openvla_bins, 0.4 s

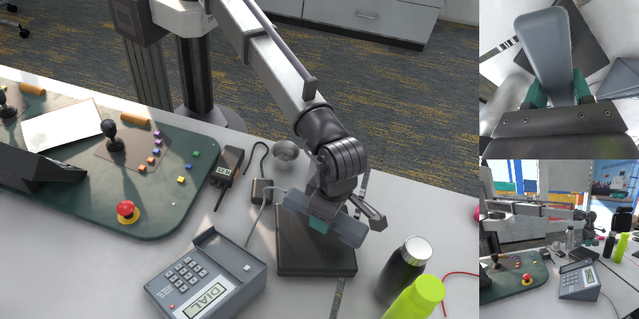R 175 116 835, 1 63 78, -57 64 -51, 44. Base. Camera 843, 0 -63 -78

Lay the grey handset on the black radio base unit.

124 127 129 127 124 124 92 128 128 128
